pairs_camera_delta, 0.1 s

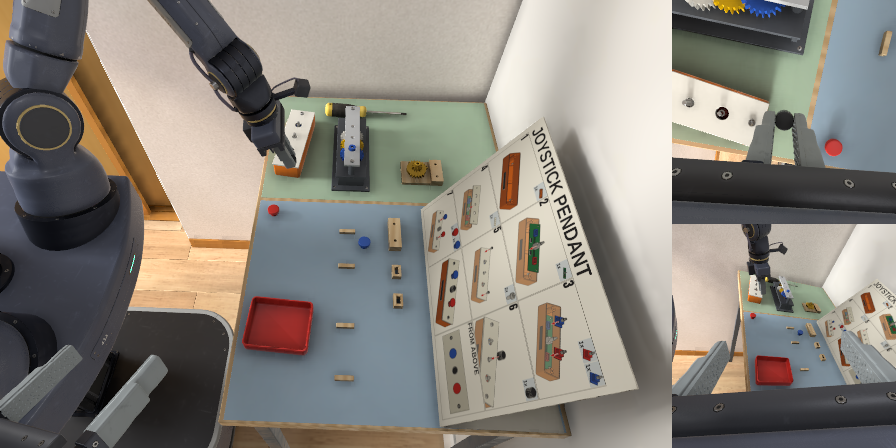R -214 132 395, 35 -54 77, 90 -5 -44, 110. L -96 -135 868, 31 52 79, 7 82 -57, 17. Base. Camera 1524, 1 -57 -82

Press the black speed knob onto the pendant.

R: position x=+0 y=+0 z=+0 rotation rx=+0.0 ry=+0.1 rz=+0.0 | L: position x=-10 y=-44 z=+31 rotation rx=+0.5 ry=-3.0 rz=-4.6 grip=-17 | base forward=+0 left=+0 turn_left=+0.0
